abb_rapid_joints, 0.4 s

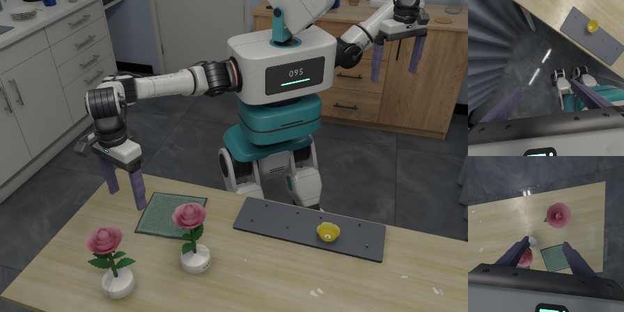R joints 131 74 -110 69 -87 112 -128, 406 -584 306, 0 0 -100, -85 -53 0, 90. L joints 0 127 42 118 -37 101 -132, 270 272 398, 0 0 -100, 0 -100 0, 128. Torso joints 312. Base. Camera 1239 -588 994, -76 26 -59, 35 94 -4
T_ROB_R: MoveAbsJ [130.9,73.8,-109.8,68.7,-86.8,112.5,-128.2], vmax, fine, tool0;
T_ROB_R: g_MoveTo 90.0;
T_ROB_L: MoveAbsJ [-0.2,127.2,41.9,117.8,-37.3,100.7,-132.1], vmax, fine, tool0;
T_ROB_L: g_MoveTo 128.0;
Set_torso [312.3];
Set_base [0.0,0.0,0.0];

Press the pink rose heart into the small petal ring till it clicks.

Stop;
